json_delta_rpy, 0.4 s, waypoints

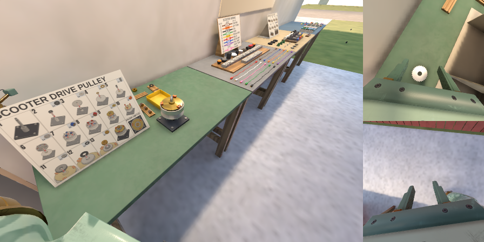R 367 -458 182, 1 -42 -91, -100 2 -2, 46. L 327 749 93, 50 -7 -86, -14 -99 0, 75. Base. Camera 150 29 518, 67 25 -70, 35 -94 0

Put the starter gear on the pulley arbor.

{"right": {"position": {"x": 0.2, "y": -0.4, "z": -0.2}}, "left": {"position": {"x": -22.9, "y": 3.1, "z": -41.3}, "rotation": {"roll": 0.2, "pitch": 0.1, "yaw": 7.3}}, "base": {"forward": -0.1, "left": -0.2, "turn_left": 0.0}}
